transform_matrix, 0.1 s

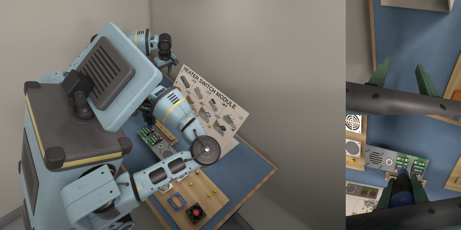R 343 4 206, 1 1 -100, -57 82 0, 29. L 600 317 126, 1 0 -100, -100 0 -1, 51. Base. Camera 79 -553 973, 36 53 -76, 85 -53 4
right matrix: -0.822 -0.570 0.007 0.343 -0.570 0.822 0.007 0.004 -0.010 0.002 -1.000 0.206; gripper: 0.029
left matrix: -0.005 -1.000 0.005 0.600 -1.000 0.005 -0.004 0.317 0.004 -0.005 -1.000 0.126; gripper: 0.051
base: 0.000 0.000 0.000

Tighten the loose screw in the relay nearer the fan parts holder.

right matrix: -0.780 -0.626 0.006 0.342 -0.626 0.780 0.008 0.004 -0.010 0.002 -1.000 0.198; gripper: 0.000
left matrix: -0.005 -1.000 0.006 0.600 -1.000 0.005 -0.004 0.317 0.004 -0.006 -1.000 0.126
